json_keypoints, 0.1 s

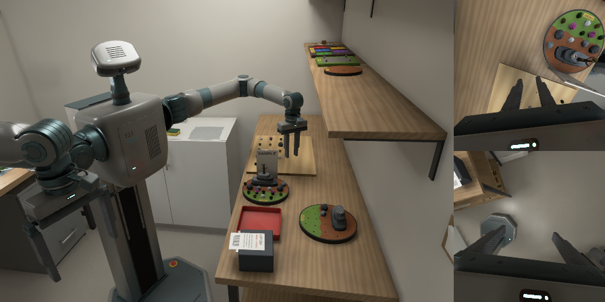R 433 -443 322, 0 0 -100, 0 -100 0, 128. L 493 544 122, 0 0 -100, -63 -78 0, 36. Base. Camera 975 -660 780, -52 73 -44, 83 55 -6
{"right": {"points": [433.1, -442.9, 442.0, 432.9, -368.7, 322.1, 432.9, -516.7, 321.8]}, "left": {"points": [492.7, 544.0, 241.7, 475.6, 521.8, 121.7, 510.7, 565.6, 121.7]}, "base": [0.0, 0.0, 0.000]}

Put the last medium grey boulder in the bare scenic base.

{"right": {"points": [433.0, -442.9, 442.0, 432.9, -368.8, 322.0, 433.0, -516.8, 321.9]}, "left": {"points": [425.3, 589.9, 238.6, 407.6, 568.9, 118.6, 443.4, 611.3, 118.7]}, "base": [0.0, -0.1, 0.000]}
